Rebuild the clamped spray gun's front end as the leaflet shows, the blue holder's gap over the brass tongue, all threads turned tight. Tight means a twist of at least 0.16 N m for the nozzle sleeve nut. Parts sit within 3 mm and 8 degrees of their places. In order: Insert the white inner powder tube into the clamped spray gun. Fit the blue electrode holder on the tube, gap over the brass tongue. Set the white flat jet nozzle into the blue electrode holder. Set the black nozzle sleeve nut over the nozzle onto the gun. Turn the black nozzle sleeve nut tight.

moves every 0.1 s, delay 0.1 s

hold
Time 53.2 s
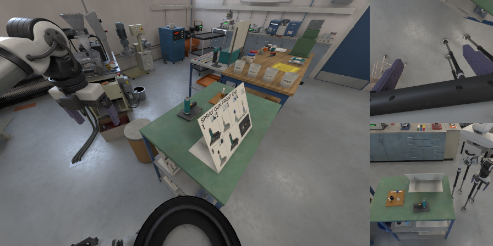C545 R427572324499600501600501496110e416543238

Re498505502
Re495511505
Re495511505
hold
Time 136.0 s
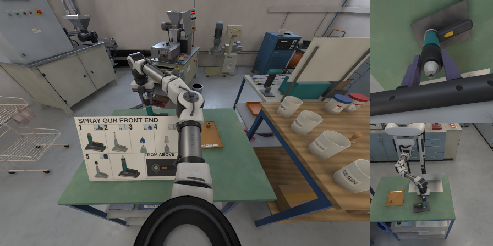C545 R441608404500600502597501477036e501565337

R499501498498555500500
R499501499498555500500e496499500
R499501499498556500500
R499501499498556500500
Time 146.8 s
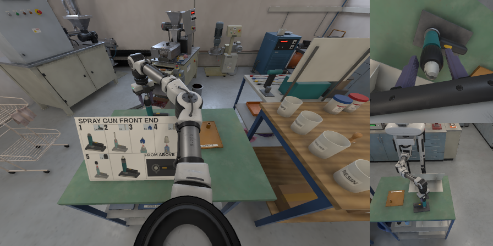C545 R441609403500600500559500581050e500567337

R500500500500442501500
R500500500500442501500
R500500500499442501500e499498499
R500500501500443501500
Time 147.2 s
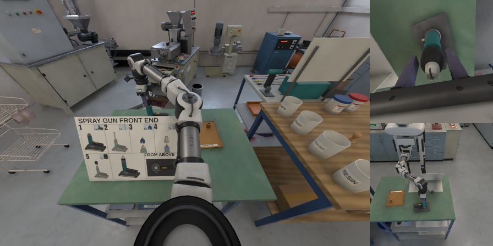C545 R441609403500600499479501598050e500566337

R500499500500443501500
R500500500500442501500
R500500500500442501500e499499501
R500500500500442501500
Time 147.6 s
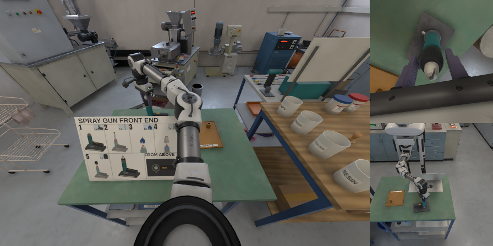C545 R441608403500600499419500559050e500567337

R500500500500443501500
R500501500500443501500e502499499
R500500500500446501500
R500499500500465500500
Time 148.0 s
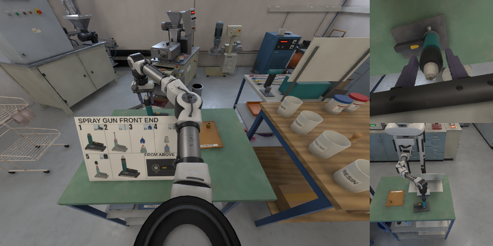C545 R441608403500600500404500471050e500566337

hold
R500500500500498500500
R500500500500500500460
R500500500500500500460
R500500500500500500460
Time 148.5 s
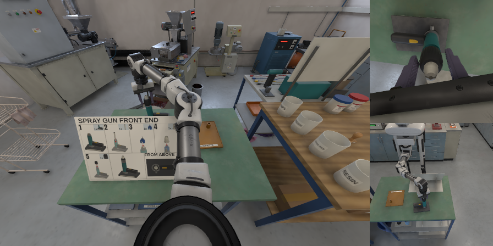C545 R441608403501600500408501460050e500566337

hold
R500500500500500500460
R499500500500500500462
hold
hold
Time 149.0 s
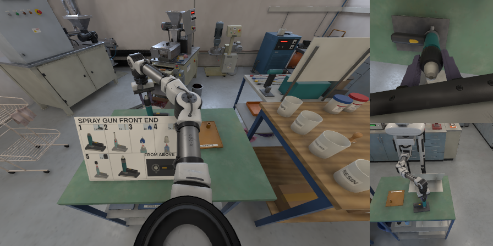C545 R441608403501600500408501460037e499566337

R500500500500523500500
R500500500501547500500e502499501
R500500500501557499500
R500500500500558499500
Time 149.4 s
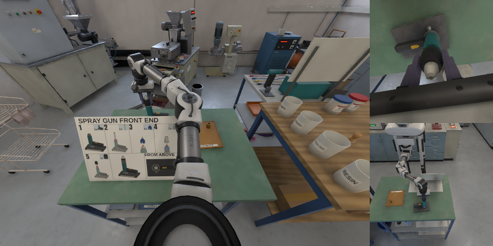C545 R441609403500600500401500512037e500567337

R500500500500558499500e499498500
R500500500500558498500
R500500500500558498500
R500500500500558498500e498498500
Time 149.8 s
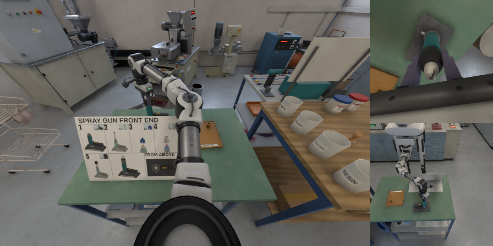C545 R441608404499600500442499582037e500567337

R501500499499558498500
R501500499499557499500
R501500499499557499500e499499500
R501500499499558499500
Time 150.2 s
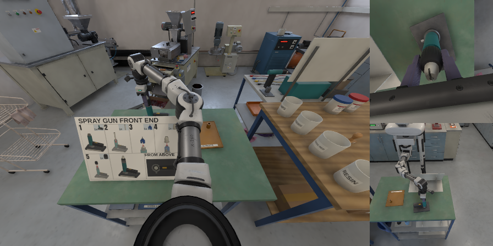C545 R441609404499600501522499598037e501566337

R500500499499558499500e499498499
R500500499499558499500
R500500498499558499500
R500500498499558499500e499498500
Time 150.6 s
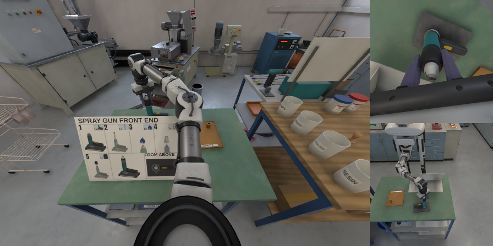C545 R441608404499600501587500549037e500566337

R500500498499558499500
R500500498499558499500
R500500498499557499500e499498500
R500500498499557499500
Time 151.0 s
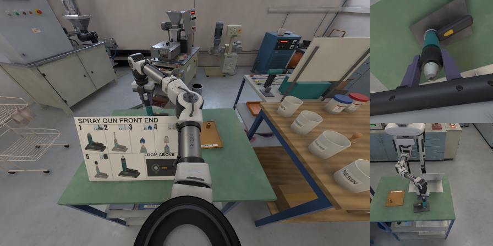C545 R441609404499600501595501468036e501566337

R500500498499558499500
R499500498499558498500e496498500
R499500498499558498500
R499500498499557499500
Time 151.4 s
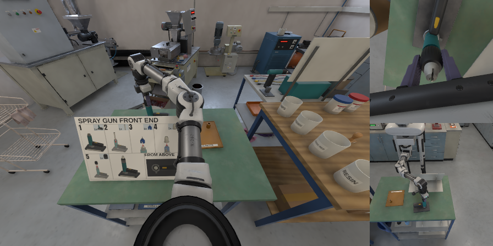C545 R441609404500600501539501408036e501565337

R499500499499557499500e498498499
R499500499499554499513
R499500499499535499500
hold
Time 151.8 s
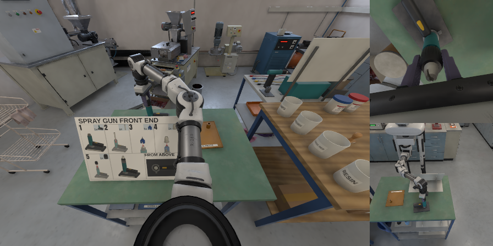C545 R441609404500600501470501405036e501565337

R499500499499502500500
hold
hold
hold
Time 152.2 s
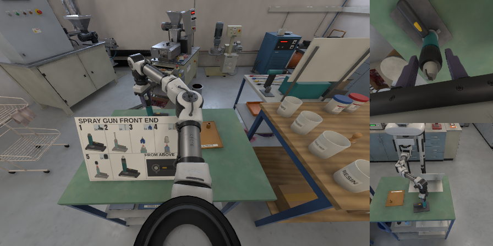C545 R441609403500600500468500405049e501565337

hold
R500500500500478500500
R500500500500457500500e499498500
R500500500500447501500
R500499500500446501500
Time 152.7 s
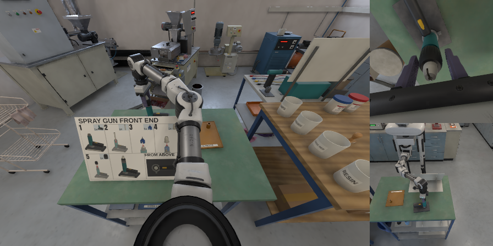C545 R441609403500600500507500400049e500565337

R500500500500446501500e501500500
R500500500499447501500
R500500500499447501500
R500500500500446501500
